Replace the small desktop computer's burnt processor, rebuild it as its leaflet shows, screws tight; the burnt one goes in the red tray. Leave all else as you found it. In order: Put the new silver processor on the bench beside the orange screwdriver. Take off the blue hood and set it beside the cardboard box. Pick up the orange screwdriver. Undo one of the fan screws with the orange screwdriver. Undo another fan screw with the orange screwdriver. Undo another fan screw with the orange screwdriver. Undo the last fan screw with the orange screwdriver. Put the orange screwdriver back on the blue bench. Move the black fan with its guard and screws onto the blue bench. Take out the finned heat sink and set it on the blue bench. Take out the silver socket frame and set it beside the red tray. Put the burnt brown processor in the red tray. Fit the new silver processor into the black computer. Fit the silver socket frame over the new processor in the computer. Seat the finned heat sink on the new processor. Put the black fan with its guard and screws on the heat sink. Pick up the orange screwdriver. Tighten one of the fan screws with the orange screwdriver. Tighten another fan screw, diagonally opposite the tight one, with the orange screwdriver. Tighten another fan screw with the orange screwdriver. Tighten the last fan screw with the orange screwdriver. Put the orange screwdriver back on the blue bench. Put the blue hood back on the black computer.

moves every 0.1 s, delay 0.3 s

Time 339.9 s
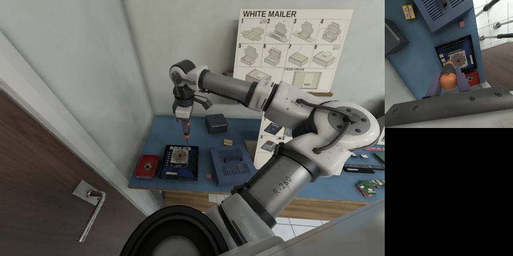C545 R494600345500600500484500401031e565546290 E484545

R500499502499442500500
R500500502499440500500
R499500501500440500500e501513506
R499500500500441500500e500504502
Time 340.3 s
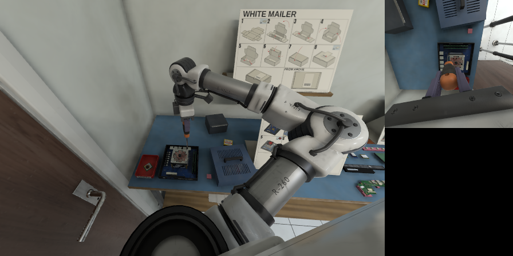C545 R494598345500600500528500404031e566549292 E484545

R499500500500441500500e499498500
R499500500499440500500e499500501
R499499500499440500500e500504502
R499500500500440500500e500500500
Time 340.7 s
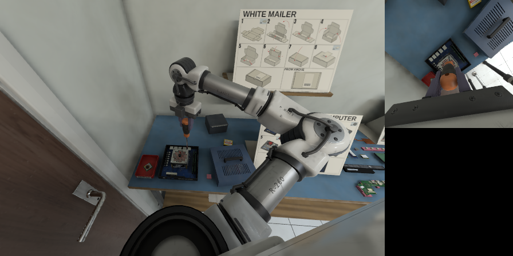C545 R494598346500600500591500458031e566556295 E484545

R499500500500440500500e500500500
R499500499500440500500e499496499
R499500499499440500500
R500500499499440500500e501499499
